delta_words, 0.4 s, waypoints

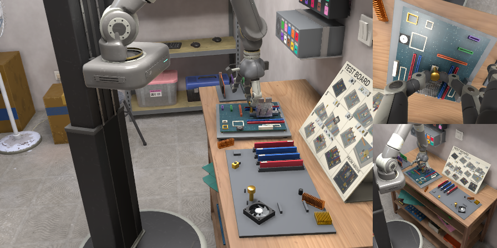R 212 625 1389, 0 100 0, -21 0 98, 16, tips 0 -21 175, 30 118 162, 0 19 177, -30 118 163. Base. Camera 717, -3 46 89, 100 7 0

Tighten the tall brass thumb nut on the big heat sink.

R up 1 cw 47 close 15t500520491i500487509m500468484r500487508 B500500500
